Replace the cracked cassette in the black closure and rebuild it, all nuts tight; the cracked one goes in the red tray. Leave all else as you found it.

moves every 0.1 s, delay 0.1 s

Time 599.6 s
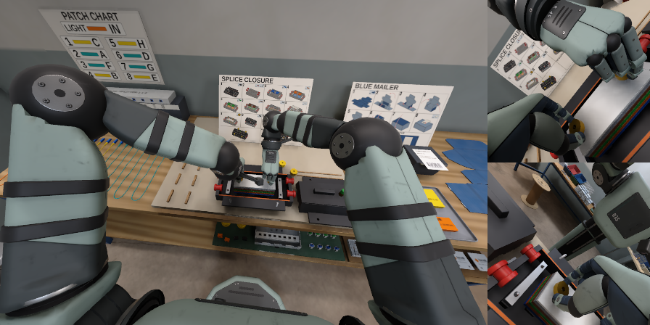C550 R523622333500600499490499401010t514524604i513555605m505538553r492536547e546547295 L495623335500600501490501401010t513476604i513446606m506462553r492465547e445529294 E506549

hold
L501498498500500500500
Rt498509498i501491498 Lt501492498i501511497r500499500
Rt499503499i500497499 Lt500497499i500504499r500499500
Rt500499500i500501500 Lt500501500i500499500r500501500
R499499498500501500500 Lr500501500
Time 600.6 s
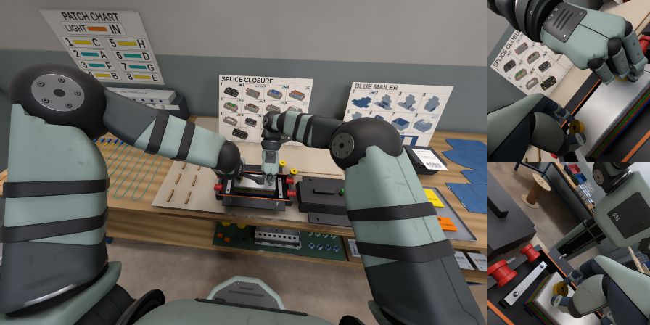C550 R523622333500600500489500401013t514522604i513557605m505538553r492536547e547547295 L495622336500600500489500401013t513478604i513443606m506462553r492465547e445529294 E506549

R501499499500507500500 L500500499500507500500m500500505r500501505
R501500498500520500500m500499504r500499503 L499499499500520501500i500497499m500500505r500500505
R501500498500535500500i500501500m500500505r500499504 L499500499500534501500m500500505r500501505
R500499499500546500500m500500505r500500505 L499499500500543500500i500501500m500501504
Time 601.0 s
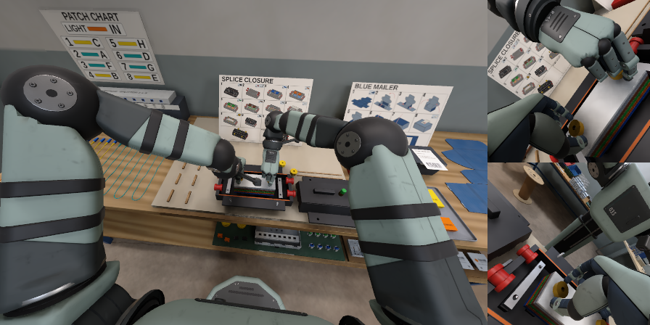C550 R523623333500600500469500405018t513518604i513561605m505537555r492535548e554546295 L495622336499600499469499405020t513483604i513438605m506462558r492466552e435531295 E506549

R500499499500550500500t499499500m500500505r500499505 L499499500500548500500m500501504r500500503
R501500499500551500500m500499504r500499504e554498488 L499499500501550500500e463523502
R501500498501552500500m500500502r500499503 L500500499501551500500
R501499499501552500500m500500502 L501500499500551500500
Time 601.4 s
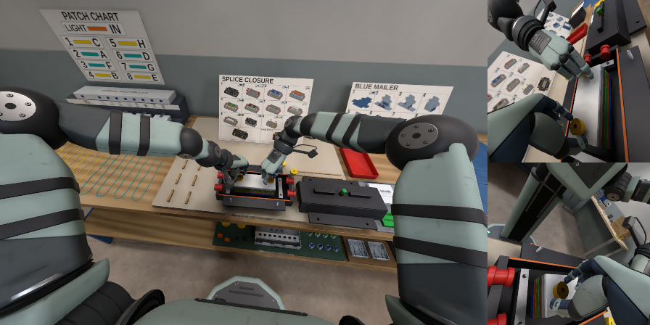C550 R523623334500600500419500441019t513518604i513561605m505537561r492534554e571544292 L495622336499600500421499439019t513483604i513439605m506463562r492466555e422537295 E506549

R501498499500551500500 L501499499500551500500
R501499499500551500500e535503482 L500499499500550500500
R500500499500552500500 L500500499500550500500
R500500500501552500500 L500500498500551500500
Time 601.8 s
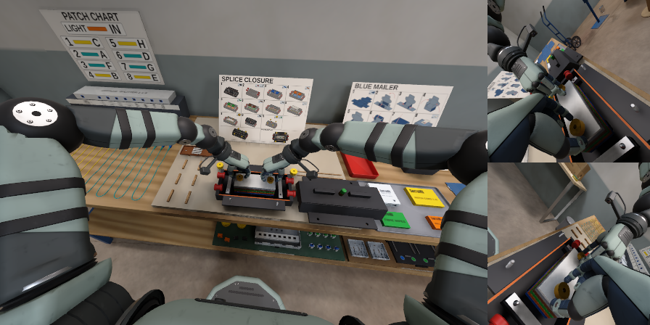C550 R523622333500600499402500521019t513517604i513562605m505536562r492534555e591544282 L495622336500600500401500516019t513483604i513439605m506463562r492466556e427541300 E506549

R500499500501552500500 L500500498500551500500
R500498499501552500500 L500500498500550500500
R499498499501552499500 L500500498500550500500
R499499500500552499500e457482513 L500500497500550501500
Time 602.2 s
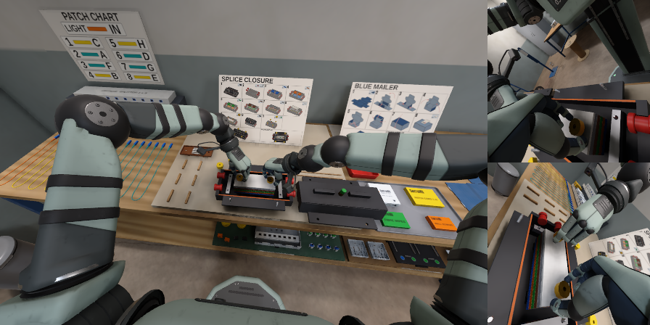C550 R523623333500600499436500577019t513517604i513562605m505536562r492534555e590540280 L495622336500600500430500572019t513483604i513439605m506463562r492466556e441542303 E506549

R499499500500550500500 L499500498500549501500
R499499499501545500500 L500499498500543501500
R499498499501536499500 L500499498500534500500
R498499499501522499500 L499499498500520500500
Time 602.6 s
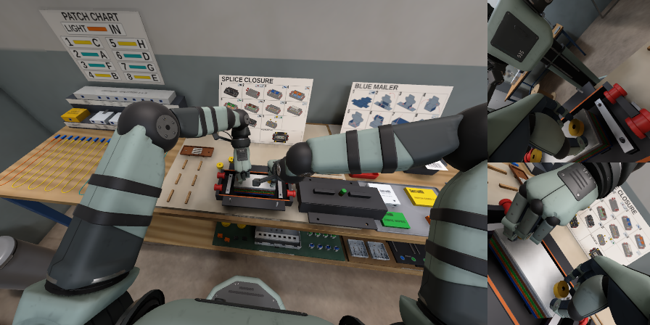C550 R523623333500600500507500600019t513517604i513562605m505536562r492534555e566532285 L495622336500600500498500600019t513483604i513439605m506463562r492466556e464546303 E506549

hold
hold
hold
hold
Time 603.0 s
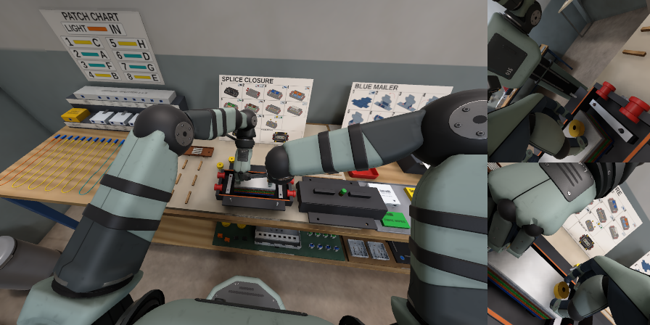C550 R523622333500600500520500598019t513517604i513562605m505536562r492534555e563532286 L495622336500600500510500600019t513483604i513439605m506463562r492466556e466546303 E506549

R500499499t500502500i500498500 Lt500499500
Rt500505500i500495500 Lt500496500i500504500
R500499499500499500500i500495500
Rt500504500i500495500 L500500499500499500500t500496500
